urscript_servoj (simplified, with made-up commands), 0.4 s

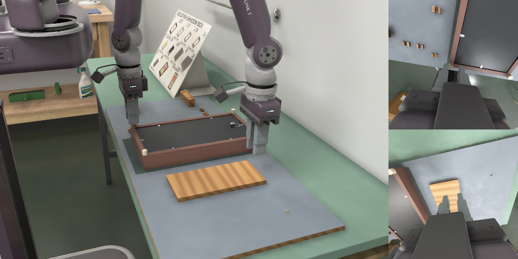R joints 15 52 32 74 1 22 -15, 470 -297 109, 0 0 -100, 0 -100 0, 22. L joints -46 41 45 103 3 -9 44, 239 6 89, 0 1 -100, 0 -100 -1, 26. Torso joints 827. Base. Camera 83 -976 524, 30 85 -44, 94 -33 0
right: servoj([0.2597, 0.9080, 0.5539, 1.2873, 0.0103, 0.3890, -0.2689])
right: rq_move(195)
left: servoj([-0.8032, 0.7201, 0.7816, 1.7988, 0.0457, -0.1491, 0.7628])
left: rq_move(185)
set_torso([0.827])
set_base([0.000, 0.000, 0.0000])

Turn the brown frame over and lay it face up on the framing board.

right: servoj([0.2590, 0.9205, 0.5306, 1.3058, 0.0021, 0.3810, -0.2606])
left: servoj([-0.8862, 1.0672, 0.3636, 1.4688, 0.0669, 0.6011, 0.8273])
set_torso([0.828])
set_base([0.000, 0.000, -0.0001])
